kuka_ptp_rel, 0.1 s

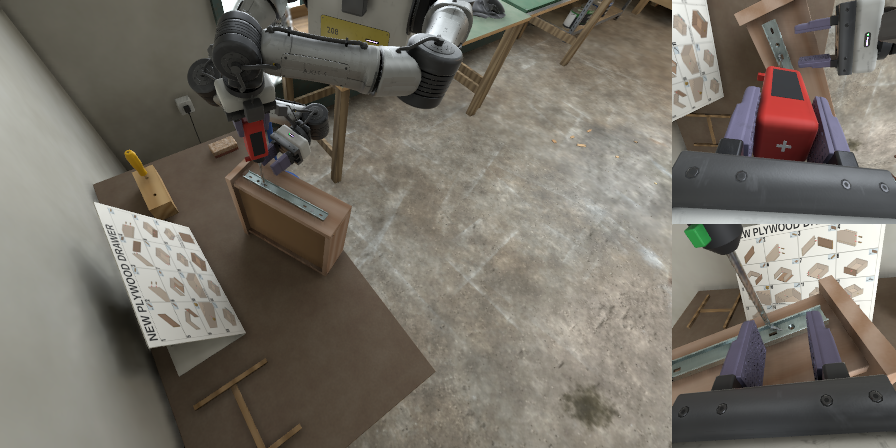R joints 61 18 -93 113 -17 -115 -82, 515 -53 1094, 92 -33 -20, -34 -94 -4, 40. L joints 97 8 -84 70 104 -94 115, 563 -46 1262, -12 -15 -98, -77 63 -1, 42. Torso joints 466. Base. Camera 976 298 1700, -50 -17 -85, -39 92 5

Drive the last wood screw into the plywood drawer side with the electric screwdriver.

L: PTP_REL {A1 -0.15, A2 -0.04, A3 -0.06, A4 -0.30, A5 -0.14, A6 0.06, A7 -0.30}
L: GRIP(32.1)
